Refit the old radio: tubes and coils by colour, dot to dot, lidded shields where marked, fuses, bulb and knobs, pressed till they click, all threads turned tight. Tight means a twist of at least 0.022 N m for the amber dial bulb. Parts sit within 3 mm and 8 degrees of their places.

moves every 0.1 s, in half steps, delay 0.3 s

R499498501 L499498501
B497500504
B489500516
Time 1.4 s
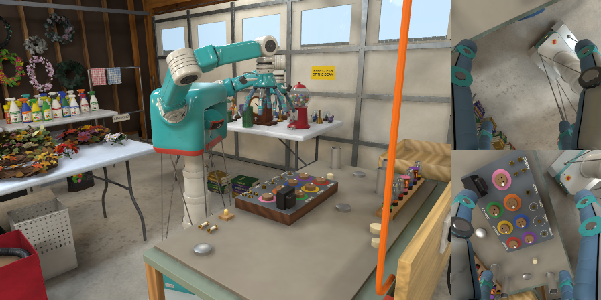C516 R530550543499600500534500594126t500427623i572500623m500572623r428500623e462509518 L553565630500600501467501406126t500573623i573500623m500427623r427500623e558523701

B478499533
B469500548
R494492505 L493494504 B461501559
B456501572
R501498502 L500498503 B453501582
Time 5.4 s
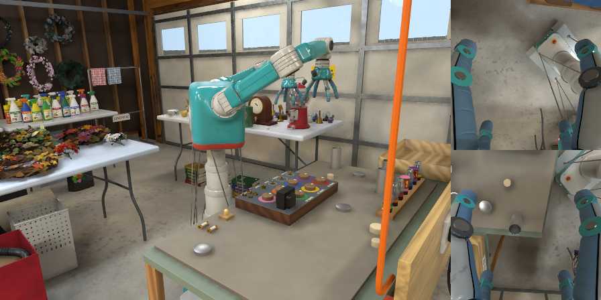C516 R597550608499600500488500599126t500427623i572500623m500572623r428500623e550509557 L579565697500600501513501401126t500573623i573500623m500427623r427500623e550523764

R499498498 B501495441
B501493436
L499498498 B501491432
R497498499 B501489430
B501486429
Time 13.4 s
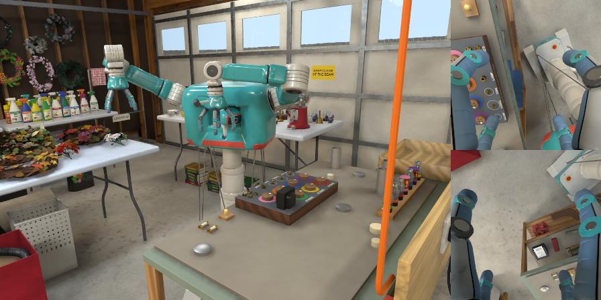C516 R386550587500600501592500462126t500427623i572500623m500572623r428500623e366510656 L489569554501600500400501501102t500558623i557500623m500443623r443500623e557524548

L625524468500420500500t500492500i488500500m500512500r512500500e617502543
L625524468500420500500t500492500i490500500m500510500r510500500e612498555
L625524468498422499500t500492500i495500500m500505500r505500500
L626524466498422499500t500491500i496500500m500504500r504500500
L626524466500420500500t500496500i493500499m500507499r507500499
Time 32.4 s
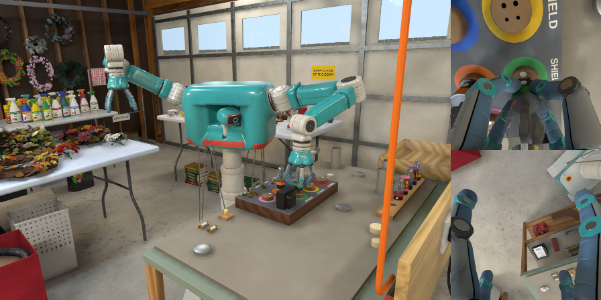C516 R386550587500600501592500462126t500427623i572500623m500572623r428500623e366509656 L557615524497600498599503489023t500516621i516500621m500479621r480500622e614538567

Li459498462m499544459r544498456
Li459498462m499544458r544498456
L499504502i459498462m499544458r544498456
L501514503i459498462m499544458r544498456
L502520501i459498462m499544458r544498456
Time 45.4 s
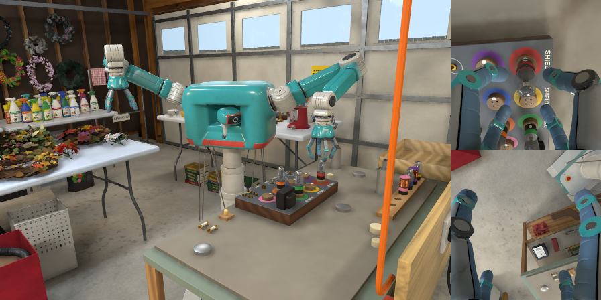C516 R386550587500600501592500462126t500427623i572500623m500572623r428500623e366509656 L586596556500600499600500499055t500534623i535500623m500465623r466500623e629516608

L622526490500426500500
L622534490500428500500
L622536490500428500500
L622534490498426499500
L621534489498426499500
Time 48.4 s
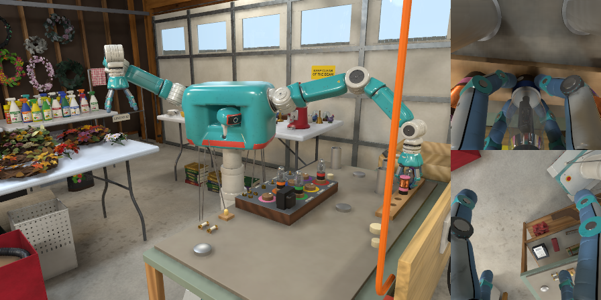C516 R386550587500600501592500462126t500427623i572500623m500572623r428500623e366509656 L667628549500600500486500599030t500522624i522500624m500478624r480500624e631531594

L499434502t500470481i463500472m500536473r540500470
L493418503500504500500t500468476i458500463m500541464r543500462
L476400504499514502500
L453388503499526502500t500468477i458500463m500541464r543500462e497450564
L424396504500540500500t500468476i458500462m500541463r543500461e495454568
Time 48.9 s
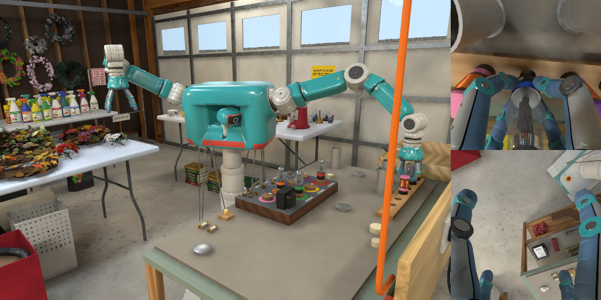C516 R386550587500600501592500462126t500427623i572500623m500572623r428500623e366509656 L667620549500600500486500599025t500519623i519500623m500481622r482500623e631527598

L401414503500554500500t500467474i457500459m500543459r544500457e490460560
L384438504501564498500t500466473i456500458m500543458r545500456e488468549
L372454504501570498500e491478537
L366472505502572501500e495488523
L366484505501572503500e499496509
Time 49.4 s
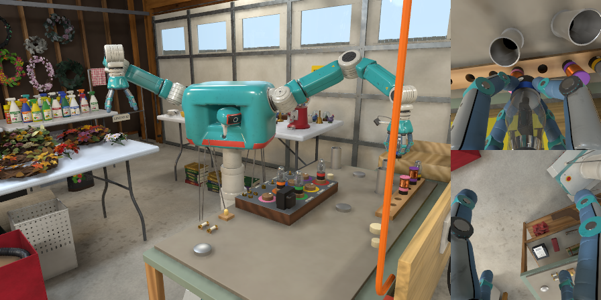C516 R386550588500600501592500462126t500427623i572500623m500572623r428500623e366509656 L652594550500600500515500599024t500519622i519500622m500482622r482500622e629514613

L365492504502572501500e503504495
L363496503500574500500e504510479
L363500503500574500500e506518464
L364504506502574501500e507526448
L365510504501572503500e504534427
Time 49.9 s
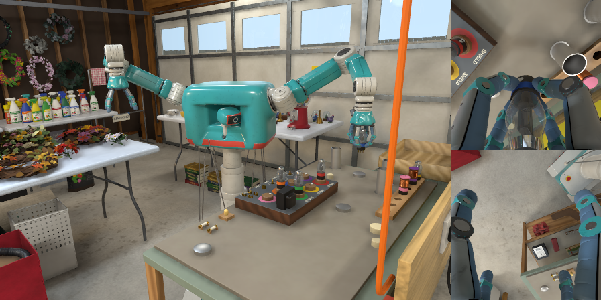C516 R386550587500600501592500462126t500427623i572500623m500572623r428500623e366509656 L616587551501600500573499568023t500519622i519500622m500482622r482500622e628511619

L365518504501572503500
L370534503500570500500
L379550504500566500500
L401570503500552500500
L430584503500536500500
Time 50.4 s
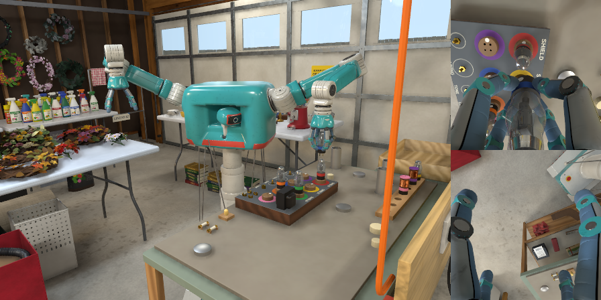C516 R386550587500600500592500462126t500427623i572500623m500572623r428500623e366509656 L580590552500600500600500506023t500519622i519500622m500482622r482500622e629519602

L463576502500520500500
L488556504499508502500
L499528502
hold
hold
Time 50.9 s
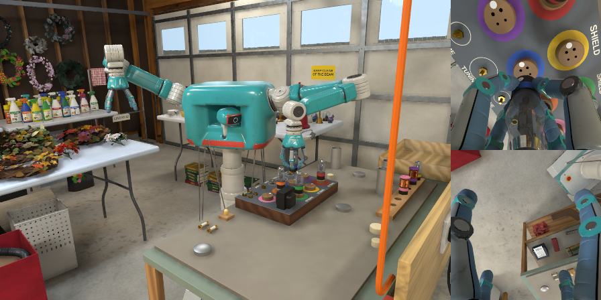C516 R386550587500600501592500462126t500427623i572500623m500572623r428500623e366509656 L557608552501600500593499464023t500519622i519500622m500482622r482500622e622537577

hold
L502500501500496500500
L504502500502492501500
L503506499
L502510501500498500500
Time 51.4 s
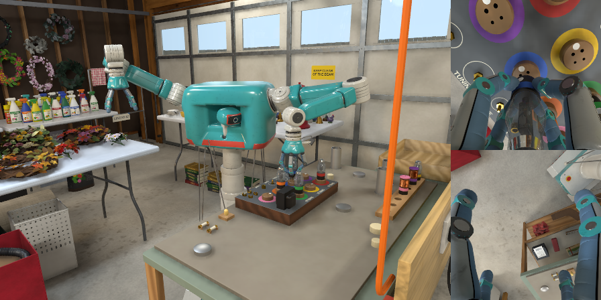C516 R386550587500600501592500462126t500427623i572500623m500572623r428500623e366509656 L557612552500600500593500464023t500519622i519500622m500482622r482500622e622539576

L501510503
L501508503
L500504500
hold
hold
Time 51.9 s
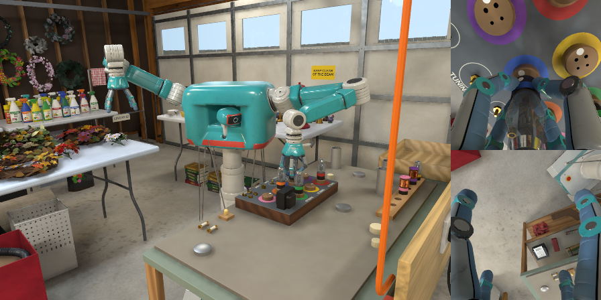C516 R386550587500600501592500462126t500427623i572500623m500572623r428500623e366509656 L557615552500600500594500467023t500519622i519500622m500482622r482500622e622540576

hold
L501508503
L501518503
L502522501e493506493
L500526500
L502530501
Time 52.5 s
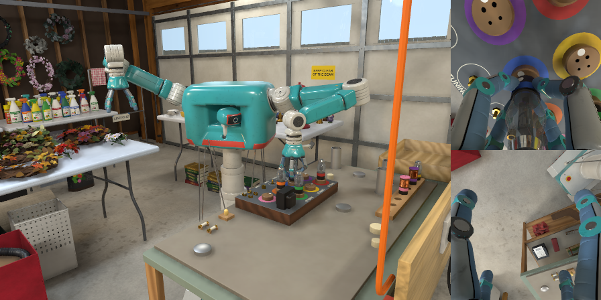C516 R386550587500600501592500462126t500427623i572500623m500572623r428500623e366509656 L557616552500600500594500467023t500519622i519500622m500482622r482500622e622541576

L502532501
L500522500
L502512501
L502502501
L500494500
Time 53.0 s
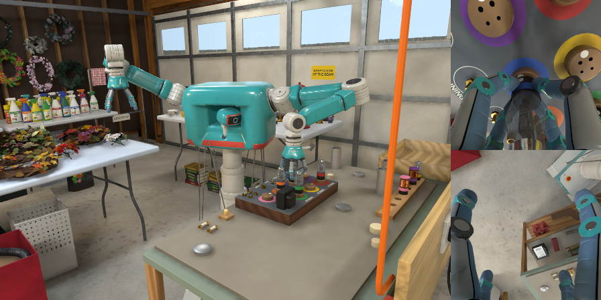C516 R386550588500600500592500462126t500427623i572500623m500572623r428500623e366510656 L557618552500600499594500467023t500519622i519500622m500482621r482500622e622541575

L500492500
hold
hold
hold
Lt500481489i472500483m500527483r528500482
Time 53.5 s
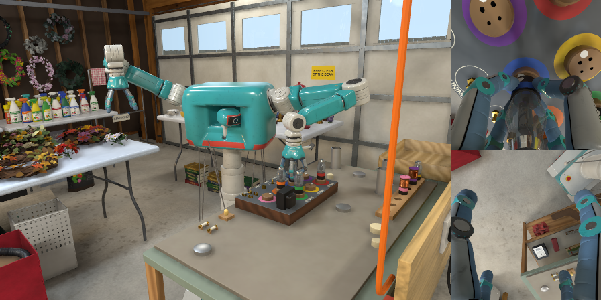C516 R386550587500600501592500462126t500427623i572500623m500572623r428500623e366510656 L557617552500600500594500467023t500519622i519500622m500482622r482500622e622541575

L500496500t500500499i499500500m500501500r501500500
Lt500501500i501500500m500499500r499500500
L502498501t500502500i502500500m500498500r498500500
Lt500502500i502500500m500498500r497500500
L501494503t500508500i507500500m500492500r491500500
L501476503t500513501i514500500m500486500r486500500
L499454502t500510501i511500500m500488501
L500422500m500493500r493500500
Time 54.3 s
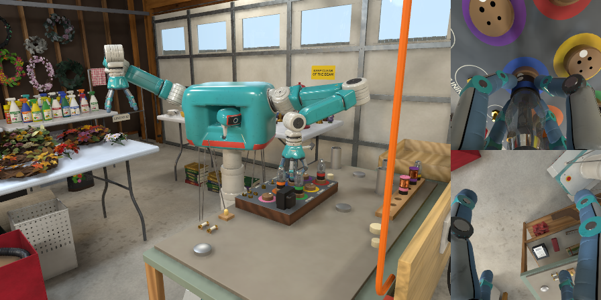C516 R386550587500600501592500462126t500427623i572500623m500572623r428500623e366510656 L557617552500600500594500467030t500522622i522500623m500479623r479500623e622540575

L503394502m500497500
L516380501t500501500
L534386498
L572426491500498500500
L608474486
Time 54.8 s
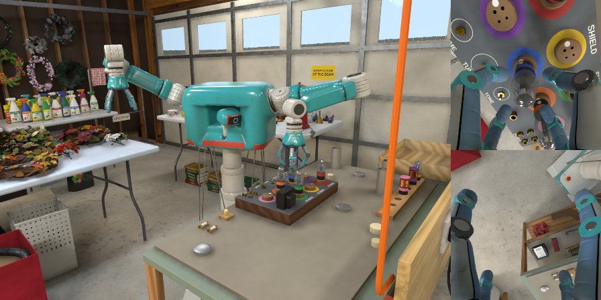C516 R386550587500600501592500462126t500427623i572500623m500572623r428500623e366510656 L557602552500600500594500467055t500534623i534500623m500466623r466500623e623534579

L628506484500498500500
L629522483500498500500
L628528482501498498500
L628528482499498497500
L629528483498498499500
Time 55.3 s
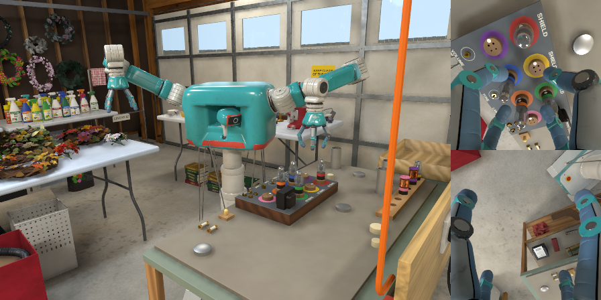C516 R386550587500600501592500462126t500427623i572500623m500572623r428500623e366510656 L578587549500600500595500468056t500535623i535500623m500465623r466500623e629521600

L629528483498498499500e506500513
L627528483
L626528481500498500500
L627530483501496498500
L625528482
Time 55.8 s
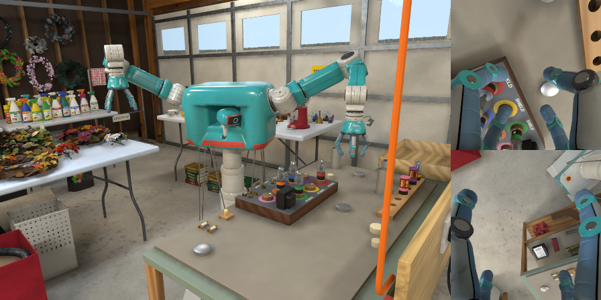C516 R386550588500600501592500462126t500427623i572500623m500572623r428500623e366509656 L613595544500600500596500471056t500535623i535500623m500465623r466500623e629516610

L618530485
L607530485498498499500
L577532490
L544528495
L519516500
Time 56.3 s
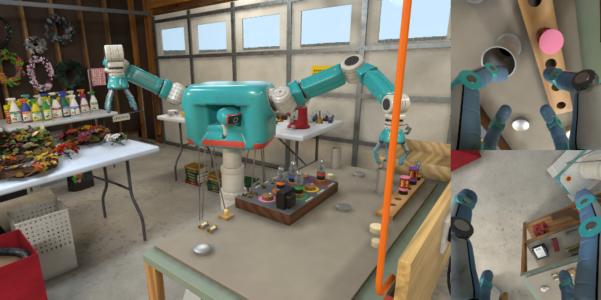C516 R386550587500600501592500462126t500427623i572500623m500572623r428500623e366509656 L646603539500600500596501473056t500535623i535500623m500465623r466500623e630521604

L504504500
hold
hold
L500508500500498500500t500495500i495500500m500505500r505500500
L502520501500496500500
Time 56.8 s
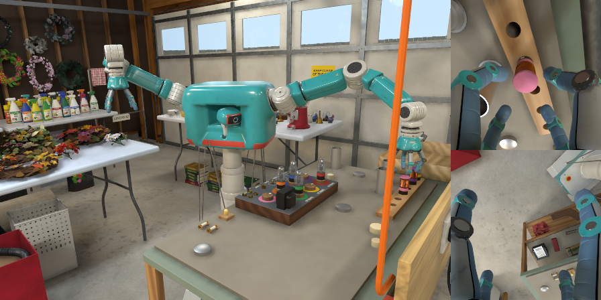C516 R386550587500600501592500462126t500427623i572500623m500572623r428500623e366509656 L658610538500600500596500473056t500535623i535500623m500465623r466500623e630526598

L502538501500494500500t500495500i495500500r505500500
L500550500500490500500t500495500i495500500m500505500r505500500
L499558502500490500500t500495500i495500500r505500500
L501556503500490500500t500495500i495500500m500504500r505500500
L501542503500492500500t500495500i495500500m500505500r505500500
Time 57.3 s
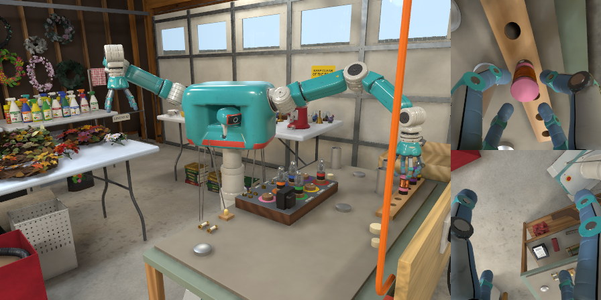C516 R386550587500600501592500462126t500427623i572500623m500572623r428500623e366509656 L658616538500600500597500477046t500529623i530500623m500470623r471500623e630527596

L502526501t500495500i495500500r505500500
L500514500500498500500t500495500i495500500m500505500r505500500
Lt500495500i495500500m500505500r505500500
Lt500495500i495500500m500505500r505500500
Lt500493497i490500496m500509496r510500496
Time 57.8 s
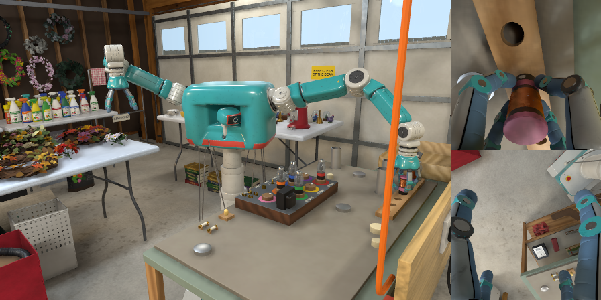C516 R386550587500600501592500462126t500427623i572500623m500572623r428500623e366509656 L658628538500600500599500483032t500521623i523500623m500476623r478500623e630533591

L499494502t500479487i471500481m500529482r529500481
L501478503t500468475i458500463m500542464r542500462
L502456501t500466471i456500456m500544457r544500456
L497438501t500468473i457500458r543500458
L487428499
L460416496i457500459
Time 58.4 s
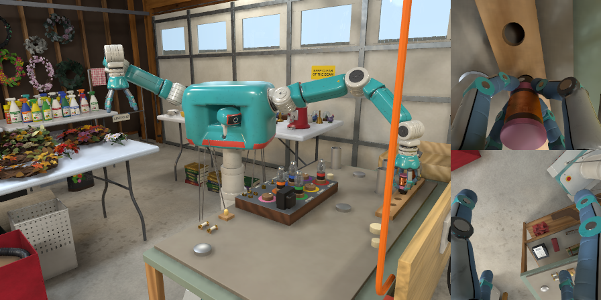C516 R386550587500600501592500462126t500427623i572500623m500572623r428500623e366509656 L658625538500600500599500484024t500516622i519500622m500479622r482500622e630532591

L433412493t500469475
L409420490e501474539
L393436486
L384450485
L379460485
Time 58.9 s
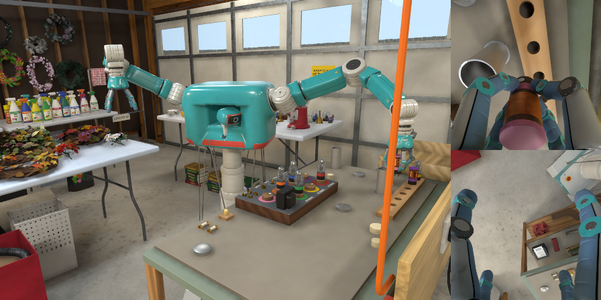C516 R386550587500600501592500462126t500427623i572500623m500572623r428500623e366509656 L647605537501600500599499484023t500516622i519500622m500479622r482500622e630523600

L378466484
L377474486
L375478484
L375478484
L375478484
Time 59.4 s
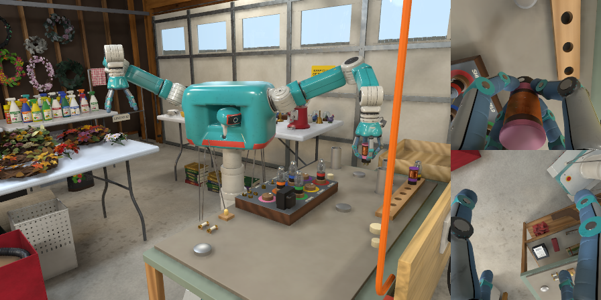C516 R386550587500600501592500462126t500427623i572500623m500572623r428500623e366509656 L615593532501600500599499483023t500516622i519500622m500479622r482500622e629521602

L375478484501498503500
L375480484
L375482484e461528420
L375486484
L375490484
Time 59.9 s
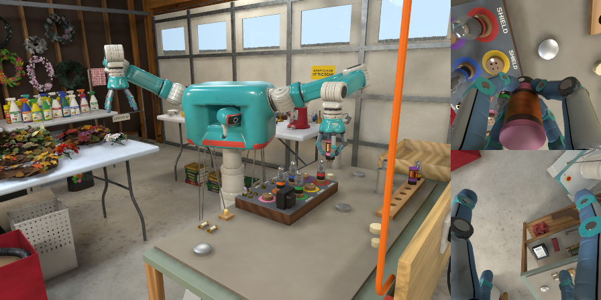C516 R386550587500600501592500462126t500427623i572500623m500572623r428500623e366509656 L582588528500600500599500484023t500516622i519500622m500479622r482500622e626528587

L375504484
L378518484
L387542487
L402564490
L430584491i457499459r543499459
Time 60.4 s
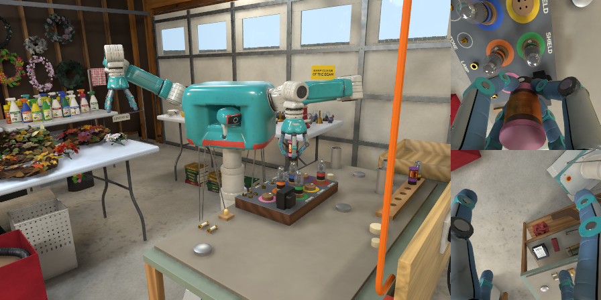C516 R386550587500600501592500462126t500427623i572500623m500572623r428500623e366509656 L548587523501600500599499484023t500516622i519500622m500479622r482500622e611536565

L458592495i457499459r543499459
L484576499i457499459r543499459
L496550502i457499459r543499459
L501522503i457498459m500544457r543499459
L502506501i457498459r543498459
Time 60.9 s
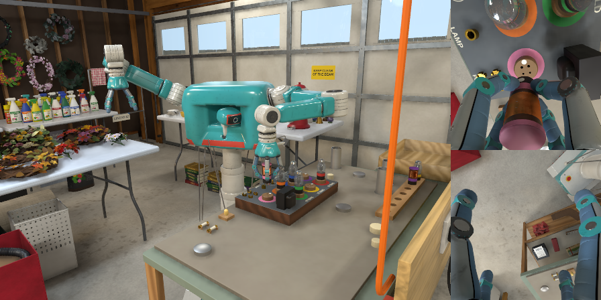C516 R386550587500600501592500462126t500427623i572500623m500572623r428500623e366509656 L528607521501600500599499484023t500516622i519500622m500479622r482500622e594547552

Li457498459r543498459
Li457498459r543498459
Li457498459r543498459
Li457498459r543498459
L503496502i457498459r543498459
L507496500501502503500i457498459r543498459
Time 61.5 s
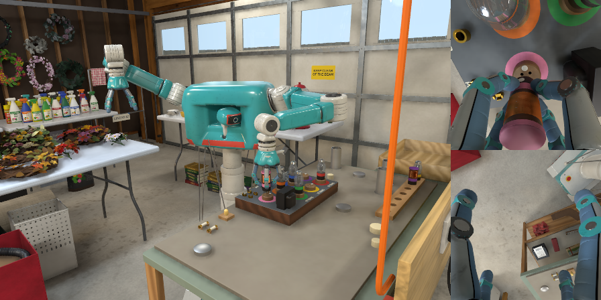C516 R386550587500600501592500462126t500427623i572500623m500572623r428500623e366509656 L528612520500600500599500484023t500516622i519500622m500479622r482500622e593551551

L507498500i457498459r543498459
L504500500i457498459r543498459
L502504501t500469476i457498459r543498459
L502508501i457498459m500545456r543498459
L502510501i457498459r543498459
L501510503i457498459r543498459
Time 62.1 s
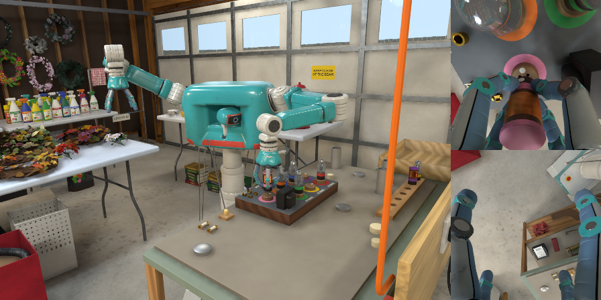C516 R386550587500600501592500462126t500427623i572500623m500572623r428500623e366509656 L529613520499600500599501483023t500516622i519500622m500479622r482500622e594551552

L501506503i457498459r543498459
Li457498459r543498459
Li457498459r543498459
Li457498459r543498459
Li457498459r543498459
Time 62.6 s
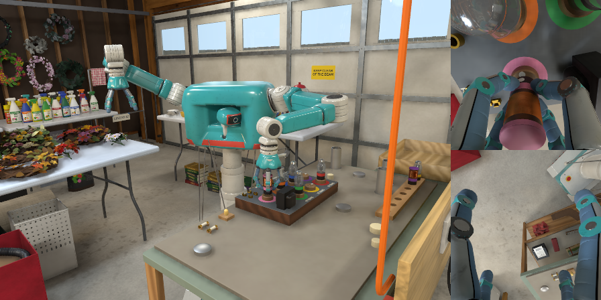C516 R386550587500600501592500462126t500427623i572500623m500572623r428500623e366509656 L529615520499600500599501483023t500516622i519500622m500479622r482500622e594552552

L500502500i457498459m500545455r543498458
L502512501i457498459r543498459
L502520501i457498459r543498459
L500522500i457498459m500544456r543498459
L502528501t500470476i457498459m500544457r543498459
L502534501t500468474m500544460
L502530501
